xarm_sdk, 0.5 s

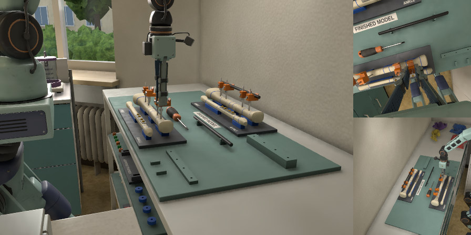R 405 51 132, -1 1 -100, -4 -100 -1, 17. Base. Camera 131 -843 357, 32 90 -29, 94 -34 0
arm.set_servo_cartesian([405.5, 51.5, 132.1, -179.6, 0.5, -2.2])
arm.set_gripper_position(106)
base.move(0.0, 0.0, 0.0)

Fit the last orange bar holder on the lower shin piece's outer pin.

arm.set_servo_cartesian([405.8, 51.4, 126.1, -179.6, 0.6, -2.2])
arm.set_gripper_position(58)
base.move(-0.1, 0.1, 0.0)
